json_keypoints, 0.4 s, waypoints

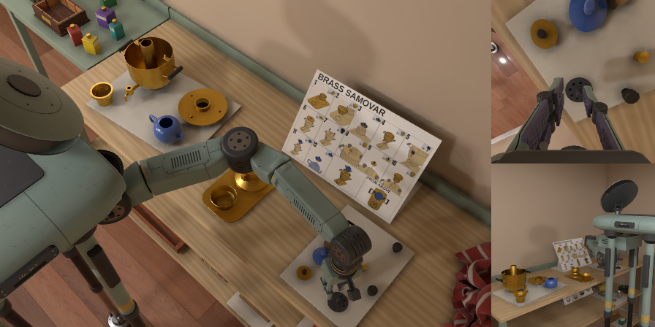R 496 -542 75, -1 1 -100, 87 -50 -1, 28. Base. Camera -11 -709 1311, 42 40 -81, 68 -74 -1
{"arm": {"points": [497.5, -543.2, 195.4, 475.6, -530.1, 75.7, 517.4, -554.4, 75.1]}, "base": [0.0, 0.0, 0.000]}

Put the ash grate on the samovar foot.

{"arm": {"points": [497.4, -566.6, 188.4, 475.8, -555.0, 68.5, 517.9, -578.8, 68.4]}, "base": [-0.1, -0.1, 0.000]}
